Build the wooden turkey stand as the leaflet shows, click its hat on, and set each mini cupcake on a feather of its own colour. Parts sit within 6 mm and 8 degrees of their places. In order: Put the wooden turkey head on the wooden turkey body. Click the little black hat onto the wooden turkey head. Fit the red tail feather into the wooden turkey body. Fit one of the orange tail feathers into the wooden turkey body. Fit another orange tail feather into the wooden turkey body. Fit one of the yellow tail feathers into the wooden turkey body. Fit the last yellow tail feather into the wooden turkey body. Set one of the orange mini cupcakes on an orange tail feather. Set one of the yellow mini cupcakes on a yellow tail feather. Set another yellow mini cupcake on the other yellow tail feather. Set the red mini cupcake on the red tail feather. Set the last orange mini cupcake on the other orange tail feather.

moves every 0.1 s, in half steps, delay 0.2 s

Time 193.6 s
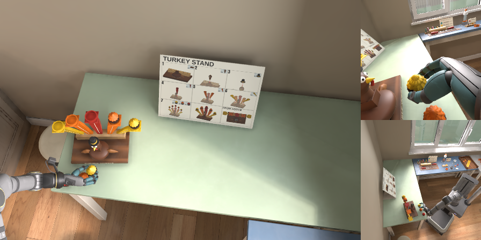C564 R395846368547555569582500443034t513516605i517562605m503563606e353755311

R403444578498482498500
R403442576498480498500
R403438572498480498500t500502500i500499500m500498500
R402436568498480500500
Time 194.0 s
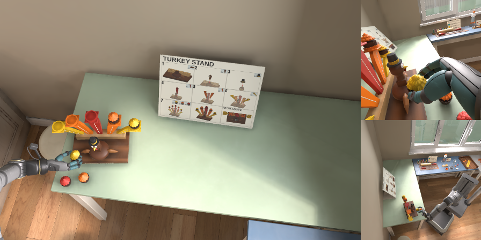C564 R381839379542556572587499450034t513516605i517562605m503563606e349755309

R401432562498480502500
R411440560499480504500t500502499
R436464567501484504500i500498499
R466492565501490504500
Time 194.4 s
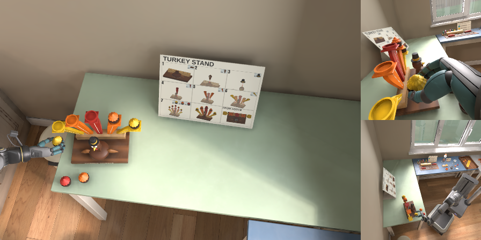C564 R365828390533557575592499460033t513517605i517562606m503562606e346754308

R488506548500494502500t500502500i500499500
Rm500499499
R501500508
hold
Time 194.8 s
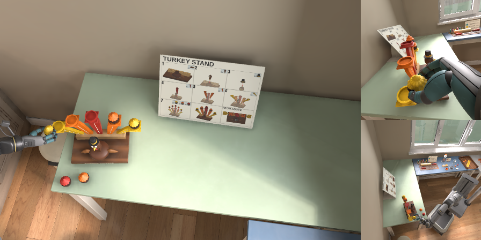C564 R361828398529558576593500464032t513517604i517561605m503562606e346759310

hold
hold
hold
hold
hold
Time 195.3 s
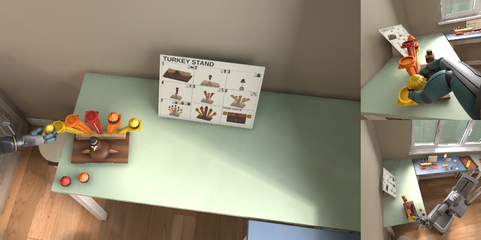C564 R361828399529558577594500465031t513517605i517561605m503562605e346759310

hold
R509502519502502502500
R515504538
R521510550503502504500
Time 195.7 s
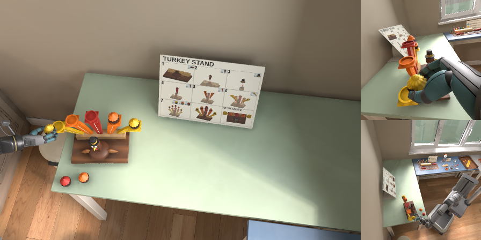C564 R361828399529557577594500465031t513517605i517561605m503562605e346760310

R518514546503502504500
R514516530
R508514517
R503514506
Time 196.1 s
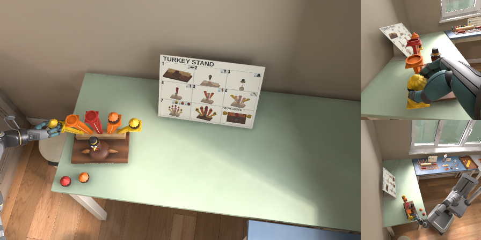C564 R364830406529557577593502463031t513517605i517561605m503562605e348768314

R500512502
R502512500
R502512500
R504510499
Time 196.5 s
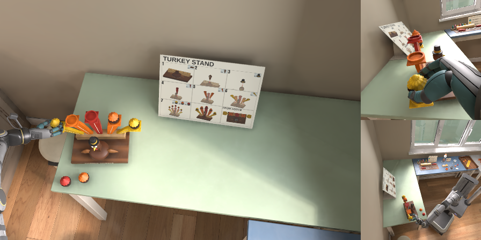C564 R364832407529557577593503463031t513517605i517561605m503562605e348770314

R504508499
R504506499
R502504500
Rt500498500i500502500m500502500
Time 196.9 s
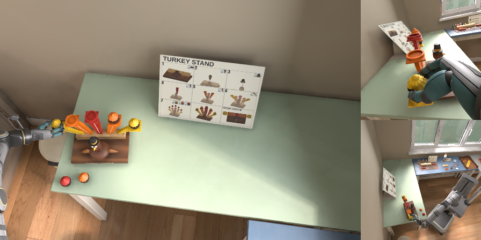C564 R365833407529557577593503463031t513517605i517561605m503562605e348771314

Rt500493500i500507500m500507500
Rt500489500i500511500m500511500
Rt500490500m500510500
Rt500494500m500506500
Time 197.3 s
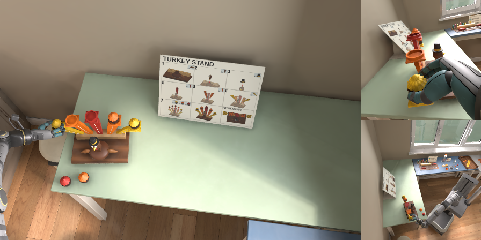C564 R365834407529557577593503463046t512510605i517569606m503569605e348771314

Rm500502500
hold
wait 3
R496490488
R493480475
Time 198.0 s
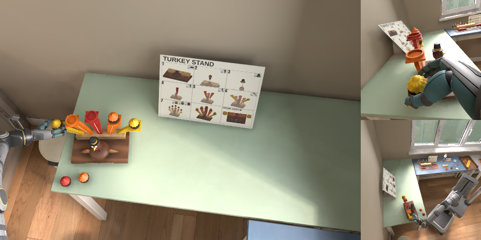C564 R365834407529557577593503463054t512506605i517572605m503573605e348771314

R484466458
R481456448
R478452442
R481454446
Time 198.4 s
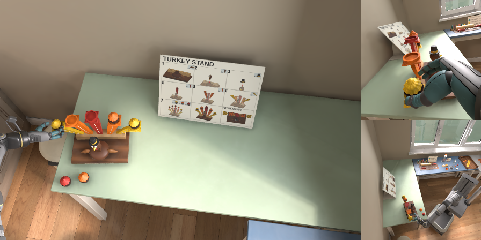C564 R363830402529557577593503464054t512506605i517572605m503573605e347763312

R487468461
hold
hold
hold
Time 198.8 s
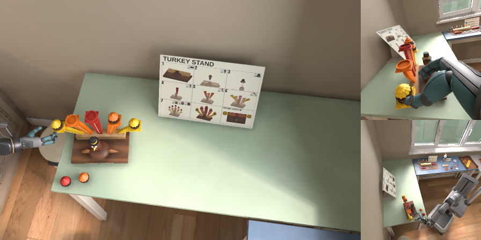C564 R360824395529557577593503464054t512506605i517572605m503573605e346754308

hold
B500498502
B499493506
B499489509
hold
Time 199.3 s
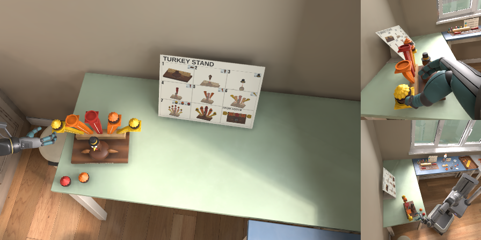C564 R360824395528557577593503464054t512506605i517572605m503573605e347754308

hold
hold
hold
hold
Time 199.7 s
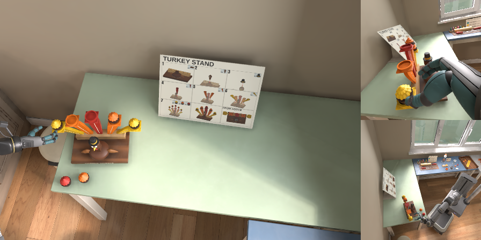C564 R360824395527557578594503465054t512506605i517572605m503573605e348754309

R501516480498502500500t500498500i500502500m500502500
R500532456496502503500
R502550427494504501500i500502500
R506560408494506501500
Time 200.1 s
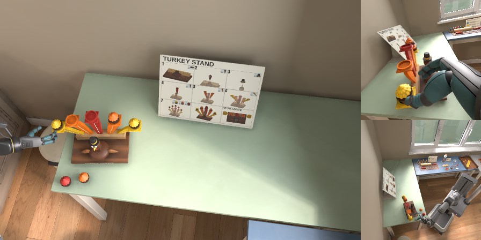C564 R360825394528557577593503465055t512505605i518573605m503574605e348753308

R508566398496506497500
R512568391497506496500
R513566389499506496500
R513564387499504496500
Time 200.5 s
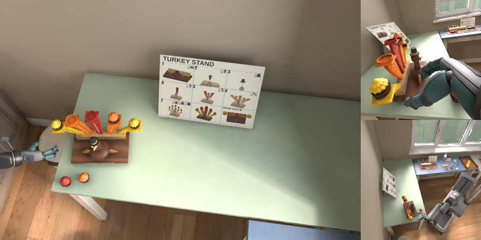C564 R361836377530559575592501462058t512504605i518574605m503575605e346751306

R513558383
R510552382500500498500
R510544380502498500500
R513540385
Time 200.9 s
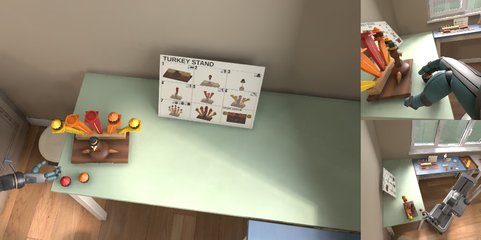C564 R363846359532558575592500461058t512504605i518574605m503575605e342751304

R518544423
R524548467500498500500
R520540497
hold
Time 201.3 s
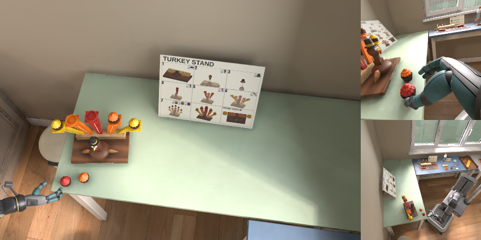C564 R365852345531557576592500462058t512504605i518574605m503575605e338753303

R504508503
hold
hold
hold
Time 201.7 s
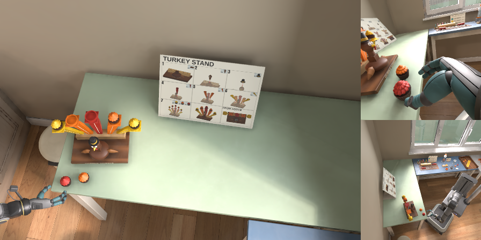C564 R367856345531557576593500462058t512504605i518574605m503575605e338755304

hold
R506508517
R514518532
R521528548
R521532552t500502500i500498500m500498500
R518530546t500501500i500499500m500499500
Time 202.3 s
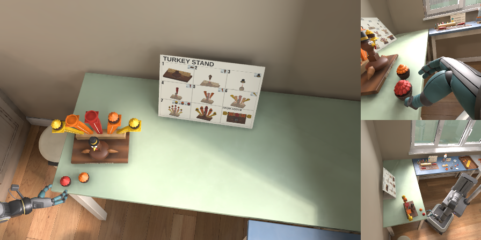C564 R368858349531557576593500462058t512504605i518574605m503575605e339758306

R517526538i500499500m500498500
R511516525t500501500
R506508513500500502500
hold
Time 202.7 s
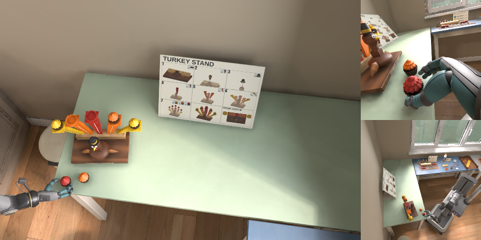C564 R371862355531557576593500462056t512505605i518573605m503573605e340763309

hold
Rt500504500i500496500m500495500
Rt500510500i500490500
Rm500495500
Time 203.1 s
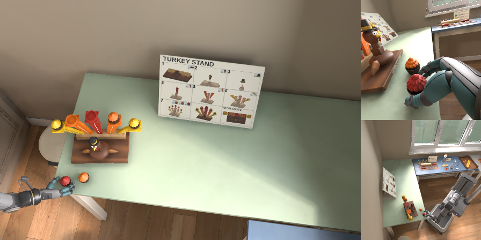C564 R371863356531557576593500462053t513506605i517573605m503572605e340763309

Rt500504500i500495500m500495500
Rt500503500i500497500m500495500
Rt500499500m500499500
Rt500501500
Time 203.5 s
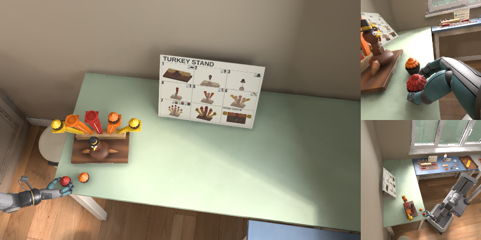C564 R371863356531558576593501462039t513514605i517564606m503565605e340763309

Ri500498500m501500500
Rm500499500
hold
Rt500502500i500498500
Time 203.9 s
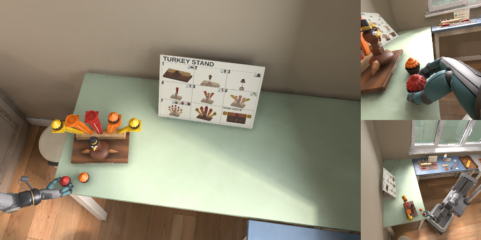C564 R371863356531558576593500462037t512514605i517562606m503565605e340763309

hold
R500484502
R503456504t500502500i500498500m500499500
R511426519498502500500
R524406541496504503500
R537400564494504503500m500499500
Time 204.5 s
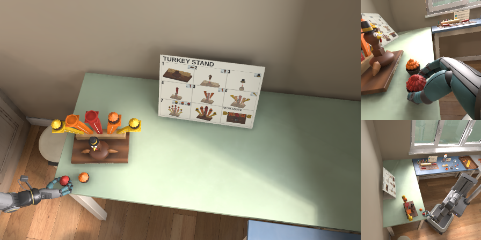C564 R372858357531558576593500462035t512515605i517561606m503564605e342759308

R545402581497504504500t500502500
R548404588499504504500m500499500
R548404590501504504500i500498500
R550402588503502504500m500499500
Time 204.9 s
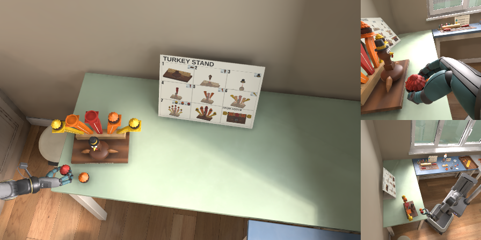C564 R378842368531560573592502460034t512515605i517561606m503563605e349748306

R552398584504498503500t500502500
R555396579504496501500i500498499m500498500
R558392573504494499500t500503499
R559392565503494496500
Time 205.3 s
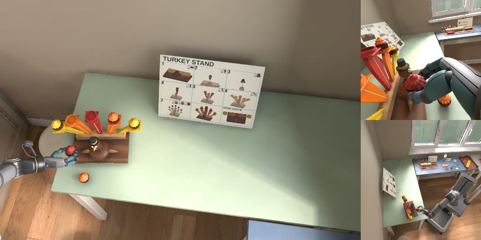C564 R386826382530560574591504460033t512516605i517560606m503563605e356742304

R560388558503492494500
R558408557501492494500
R555442561501494494500
R542478555
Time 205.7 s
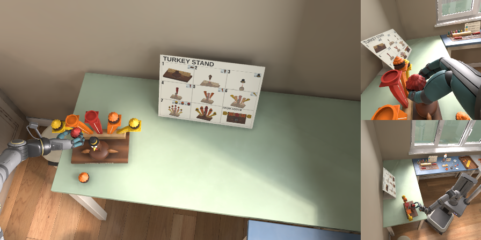C564 R396809392529558576593502463031t512517604i517559605m503562605e362738301

R523496539
R511500519
hold
hold
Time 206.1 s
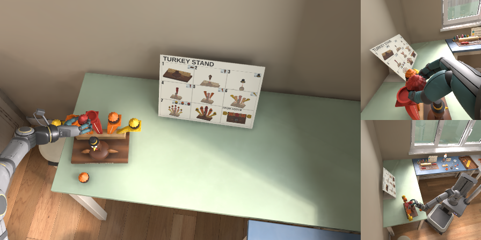C564 R401806399529558576593501464031t512517604i517559605m503562605e364741304

hold
hold
hold
hold
hold
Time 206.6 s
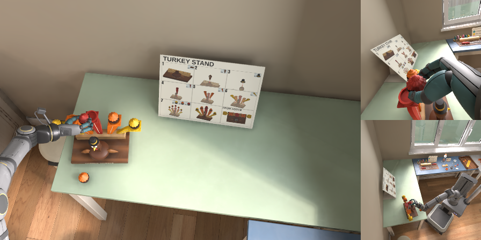C564 R401806399529557577593501464031t512517604i517559605m503562605e364741304

hold
R507500519496500503500
R513502537492500503500
R519508548489500506500
R518514546488500504500
R512516531
